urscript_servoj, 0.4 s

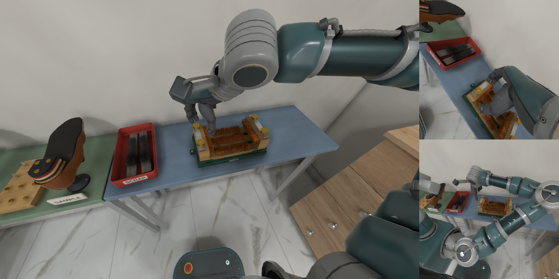R joints 126 46 -97 128 92 -66 54, 416 -21 1039, 0 0 -100, 84 54 0, 60, tips 15 9 124, 24 84 126, 7 84 125, -10 41 64, -22 40 58. Torso joints 580. Base. Camera 130 -12 1299, 66 -7 -75, -11 -99 0
servoj([2.2033, 0.8104, -1.7004, 2.2382, 1.6052, -1.1593, 0.9382])
rq_move(96)
set_thumb([0.015, 0.009, 0.124])
set_index([0.024, 0.084, 0.126])
set_middle([0.007, 0.084, 0.125])
set_ring([-0.010, 0.041, 0.064])
set_little([-0.022, 0.040, 0.058])
set_torso([0.580])
set_base([0.000, 0.000, 0.0000])

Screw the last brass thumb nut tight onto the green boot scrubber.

servoj([2.1919, 0.8264, -1.6840, 2.2269, 1.6470, -1.1456, 0.8549])
rq_move(97)
set_thumb([0.016, 0.009, 0.124])
set_index([0.024, 0.083, 0.125])
set_middle([0.007, 0.085, 0.125])
set_ring([-0.010, 0.040, 0.065])
set_little([-0.021, 0.039, 0.059])
